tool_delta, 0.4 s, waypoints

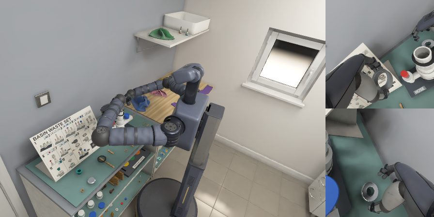R -231 1047 1339, 0 100 0, -99 0 -14, 73, tips 15 3 124, 24 91 125, 6 91 125, -10 40 66, -22 39 60. L -239 876 1075, 0 100 -1, 85 -1 -53, 49, tips 15 -15 124, 23 -79 126, 6 -79 125, -10 -43 56, -22 -42 51. Base. Camera 1131, 8 57 82, 99 -14 0

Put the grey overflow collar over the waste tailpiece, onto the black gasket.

R500500500500500500501t500500500i500500501m500500500r500500500l500500500 L601492481500501523485t501485498i499508499m500508499r500500500l501501500 B500500500
